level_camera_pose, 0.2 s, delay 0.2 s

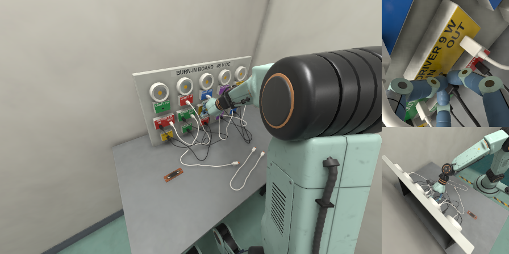R 75 387 617, -41 66 63, 38 75 -54, 4, tips 0 -5 141, 12 4 144, -12 4 144. Base. Head -31 39. Camera 1344, 0 63 78, 100 0 0
R519597404459566563538575446004t500500500i500500500m500500500 B500500500 E500500

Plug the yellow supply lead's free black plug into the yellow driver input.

R516598408459566563538575446016t500515490i471486478m529487479
